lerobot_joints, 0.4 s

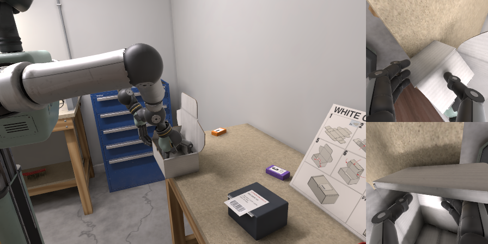R joints 99 23 -118 109 -55 -22 -6, 550 -61 894, 39 10 -92, -92 5 -39, 59, tips 0 -40 145, 23 36 145, 0 38 146, -23 38 147. L joints 69 60 -83 130 -45 -27 -68, 494 106 947, 45 -47 -75, 70 -34 63, 70, tips 0 45 145, 23 -43 147, 0 -43 146, -23 -44 147. Torso joints 752. Base. Camera 315 -934 1367, 26 91 -33, 95 -30 -7
{"right_j1.pos": 99.4, "right_j2.pos": 23.0, "right_j3.pos": -118.3, "right_j4.pos": 108.8, "right_j5.pos": -55.2, "right_j6.pos": -21.6, "right_j7.pos": -6.4, "right_grip.pos": 47, "right_thumb_x.pos": 0.0, "right_thumb_y.pos": -39.5, "right_thumb_z.pos": 144.7, "right_index_x.pos": 23.0, "right_index_y.pos": 35.9, "right_index_z.pos": 144.8, "right_middle_x.pos": 0.0, "right_middle_y.pos": 37.6, "right_middle_z.pos": 146.3, "right_ring_x.pos": -23.0, "right_ring_y.pos": 37.7, "right_ring_z.pos": 146.9, "left_j1.pos": 68.7, "left_j2.pos": 60.0, "left_j3.pos": -83.4, "left_j4.pos": 129.9, "left_j5.pos": -45.0, "left_j6.pos": -26.6, "left_j7.pos": -67.8, "left_grip.pos": 55, "left_thumb_x.pos": 0.0, "left_thumb_y.pos": 44.7, "left_thumb_z.pos": 144.8, "left_index_x.pos": 23.0, "left_index_y.pos": -42.5, "left_index_z.pos": 146.8, "left_middle_x.pos": 0.0, "left_middle_y.pos": -42.8, "left_middle_z.pos": 146.5, "left_ring_x.pos": -23.0, "left_ring_y.pos": -43.5, "left_ring_z.pos": 146.8, "t1.pos": 752.1, "forward.pos": 0.0, "left.pos": 0.0, "turn_left.pos": 0.0}

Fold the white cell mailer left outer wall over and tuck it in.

{"right_j1.pos": 97.4, "right_j2.pos": 23.8, "right_j3.pos": -119.4, "right_j4.pos": 108.7, "right_j5.pos": -51.9, "right_j6.pos": -24.5, "right_j7.pos": -8.2, "right_grip.pos": 49, "right_thumb_x.pos": 0.0, "right_thumb_y.pos": -39.8, "right_thumb_z.pos": 144.6, "right_index_x.pos": 23.0, "right_index_y.pos": 64.9, "right_index_z.pos": 145.8, "right_middle_x.pos": 0.0, "right_middle_y.pos": 38.8, "right_middle_z.pos": 146.7, "right_ring_x.pos": -23.0, "right_ring_y.pos": 37.5, "right_ring_z.pos": 146.9, "left_j1.pos": 77.7, "left_j2.pos": 46.1, "left_j3.pos": -85.1, "left_j4.pos": 124.0, "left_j5.pos": -66.8, "left_j6.pos": -25.1, "left_j7.pos": -56.7, "left_grip.pos": 56, "left_thumb_x.pos": 0.0, "left_thumb_y.pos": 45.2, "left_thumb_z.pos": 144.9, "left_index_x.pos": 23.0, "left_index_y.pos": -42.8, "left_index_z.pos": 146.8, "left_middle_x.pos": 0.0, "left_middle_y.pos": -42.6, "left_middle_z.pos": 146.5, "left_ring_x.pos": -23.0, "left_ring_y.pos": -43.1, "left_ring_z.pos": 146.9, "t1.pos": 750.7, "forward.pos": 0.0, "left.pos": 0.0, "turn_left.pos": 0.0}
